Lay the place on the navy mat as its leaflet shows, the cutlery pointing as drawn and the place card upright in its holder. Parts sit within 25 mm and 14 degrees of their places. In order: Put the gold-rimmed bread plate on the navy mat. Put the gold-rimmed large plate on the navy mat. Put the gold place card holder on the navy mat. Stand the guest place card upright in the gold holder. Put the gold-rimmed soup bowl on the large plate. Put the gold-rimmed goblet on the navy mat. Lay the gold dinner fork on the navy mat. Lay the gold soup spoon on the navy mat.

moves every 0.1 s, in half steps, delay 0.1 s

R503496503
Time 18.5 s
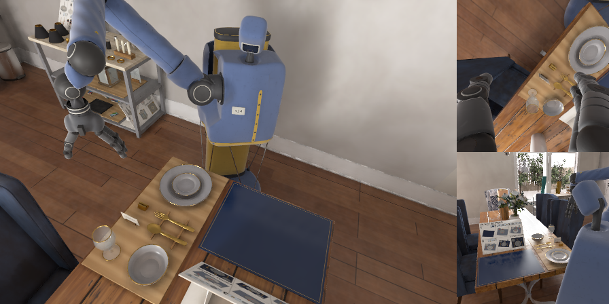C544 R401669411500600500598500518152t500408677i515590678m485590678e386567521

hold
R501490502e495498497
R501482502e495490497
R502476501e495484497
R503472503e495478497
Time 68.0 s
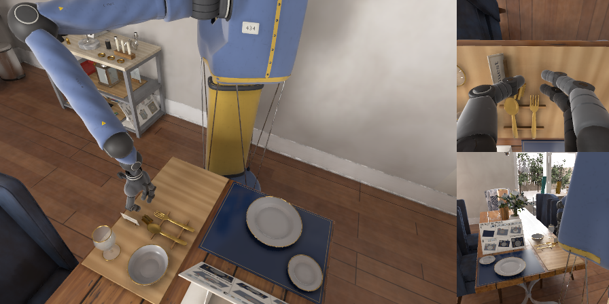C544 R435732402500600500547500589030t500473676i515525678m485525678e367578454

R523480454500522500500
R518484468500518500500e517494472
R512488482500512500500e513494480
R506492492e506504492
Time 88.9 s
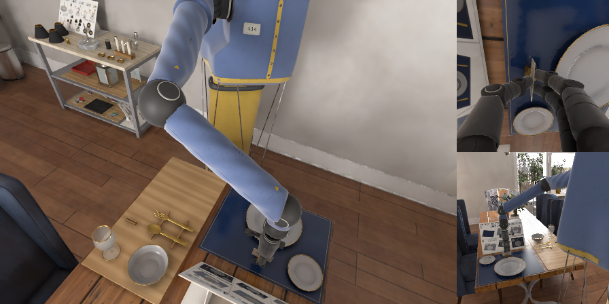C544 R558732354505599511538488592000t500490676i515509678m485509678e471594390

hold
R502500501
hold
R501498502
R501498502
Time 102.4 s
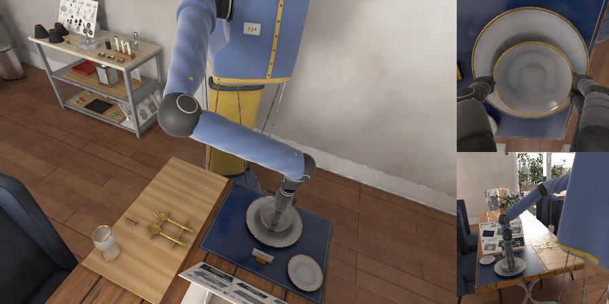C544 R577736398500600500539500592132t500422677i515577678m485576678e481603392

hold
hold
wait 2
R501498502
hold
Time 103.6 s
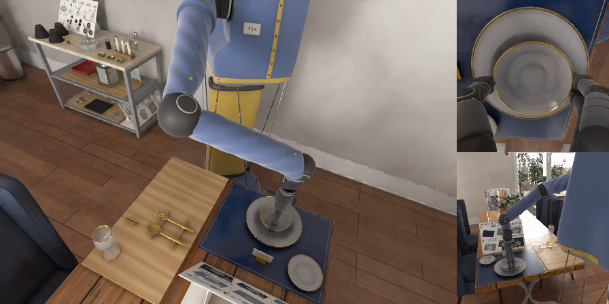C544 R577736398500600500539500592132t500421677i515577678m485576678e481603392

Rt500498500i500502500m500502500
Rt500496500i500503500m500503500
Rt500493500i500508500m500508500
Rt500489500i500510500m500510500
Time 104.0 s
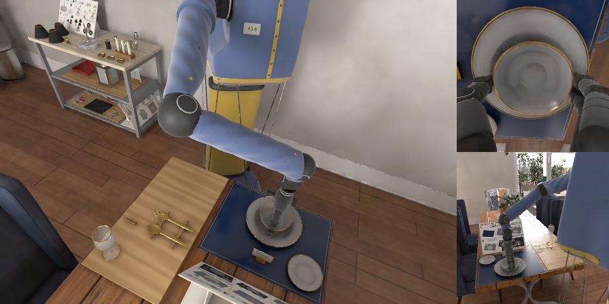C544 R577736398500600500539500592141t500417676i515581678m485581678e481603392

Rt500492500i500508500m500508500
hold
hold
hold
hold
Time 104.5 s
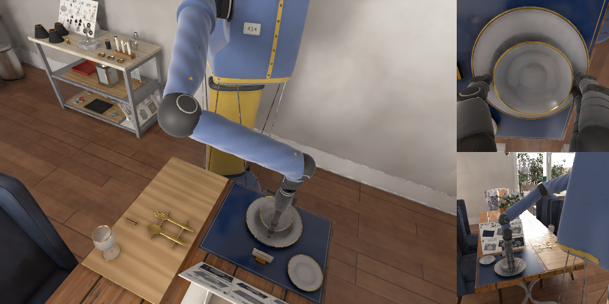C544 R577736398500600500539500592152t500408676i515591678m485591678e481603392

R501486502
R501472502
R501456502e496472493
R499448502e494464491
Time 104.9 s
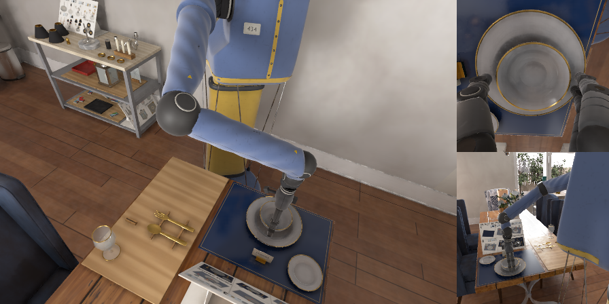C544 R577733398500600500539500592152t500408676i515591678m485591678e480602391

R489454499
R472466495
R444472486
R423474482
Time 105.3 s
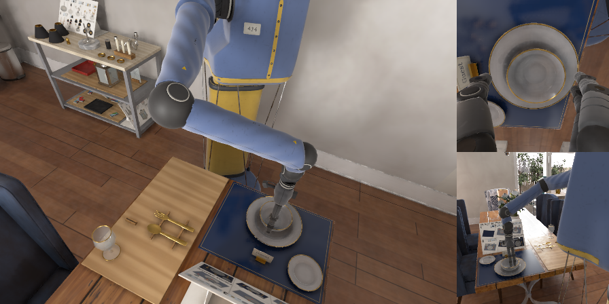C544 R572724396500600500539500592152t500408676i515591678m485591678e476595390

R407476478
R401476477e404472513
R396478476e403470518
R396482476e400472523
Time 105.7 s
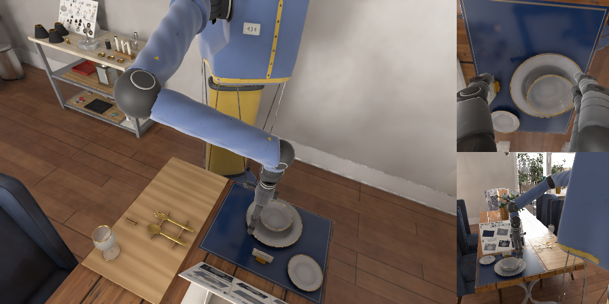C544 R551719391500600500539500592152t500408676i515591678m485591678e457589392

R396482476
R398480476
R396482476
R396484474e411480539
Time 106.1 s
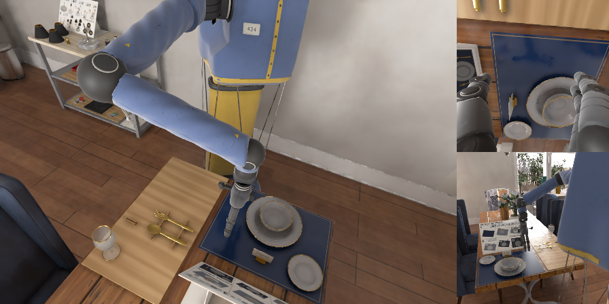C544 R528715385500600500539500592152t500408676i515591678m485591678e435584397

R396482474e417474539
R396480476
R397482478
R398482476
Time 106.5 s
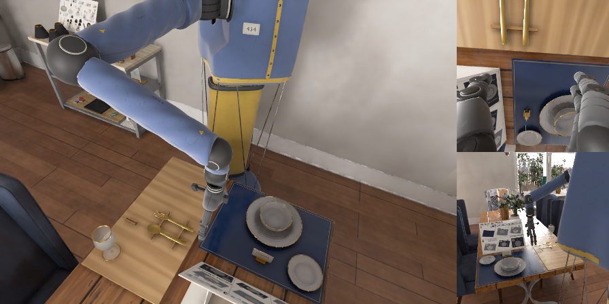C544 R505712379500600501539499592152t500408676i515591678m485591678e416578406

R398482474e430482548
R398482476e436476546
R394480477
R394482477499500502500
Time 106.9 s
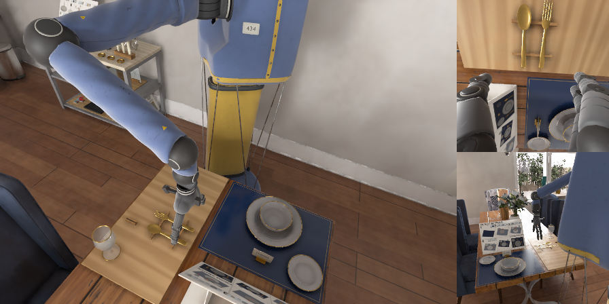C544 R482709373500600501539499592152t500408676i515591678m485591678e400574417

R396480476
R396482476e452488546
R396482476e458486543
R398482476e461488541
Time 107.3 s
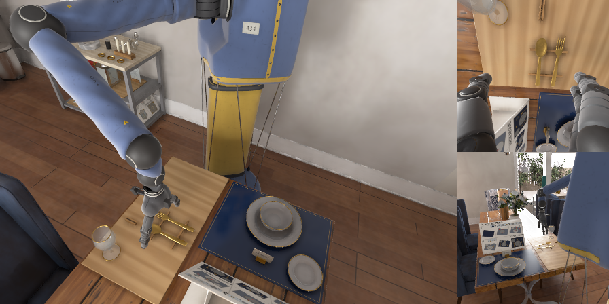C544 R459705367500600500539500592152t500408676i515591678m485591678e387571428

R399480478e461494541
R399480478e468492536
R397482478
R398478476
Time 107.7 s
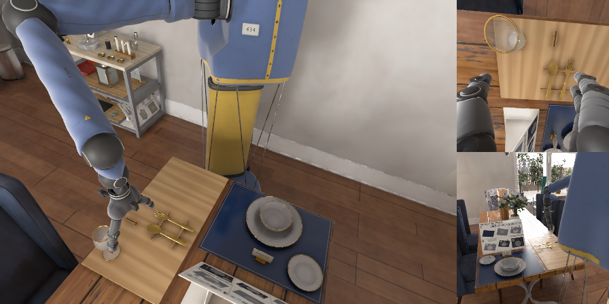C544 R436702362500600500539500592152t500408676i515591678m485591678e378568437

R410484481
R427486482
R447488487
R469490494e498496501
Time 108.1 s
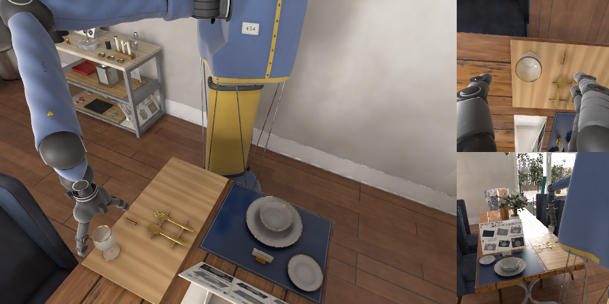C544 R417699357500600500539500592152t500408676i515591678m485591678e373567444

R487492499
hold
hold
R502498501
